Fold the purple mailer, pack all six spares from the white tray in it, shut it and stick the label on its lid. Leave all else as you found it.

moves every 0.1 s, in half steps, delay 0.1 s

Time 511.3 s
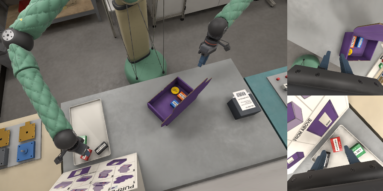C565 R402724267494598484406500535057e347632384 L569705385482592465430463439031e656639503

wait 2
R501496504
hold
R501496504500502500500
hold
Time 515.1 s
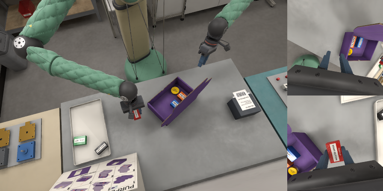C565 R477714317506598483405500468038e357637378 L569705385482592465430463439031e656639503

R608492578500472500500
R607494577500474500500
R611498579500472500500
R605498575500472500500e589534471
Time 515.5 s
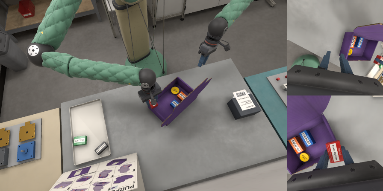C565 R499713333509598485414500450038e370644372 L569705385482592465430463439031e656639503

R596496568500476500500e586528473
R580496558500480500500e577526478
R558496542500486500500e559522486
R538496528500490500500e542516490
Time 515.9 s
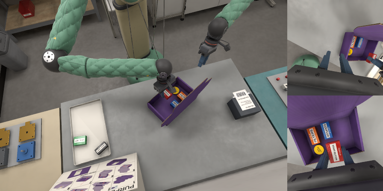C565 R518713346511598486423500436038e385649367 L569705385482592465430463439031e656639503

R516496515e524508495
R504498507
R500496503
hold
